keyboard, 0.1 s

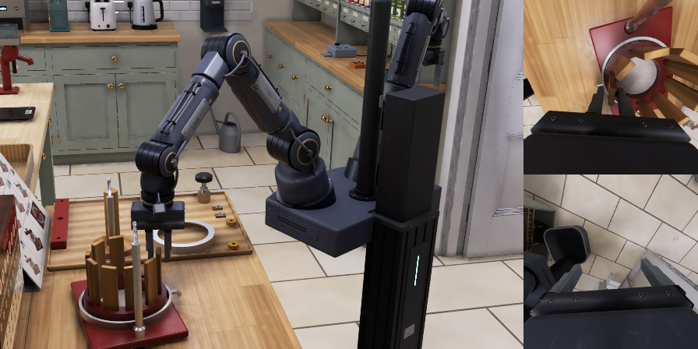R 578 538 2308, 0 100 0, 73 0 68, 110. L -204 705 1333, -1 100 -1, -100 -1 -9, 24. Base. Camera 1704, 1 36 93, 100 -3 0

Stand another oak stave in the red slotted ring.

L> a5 r12 w13
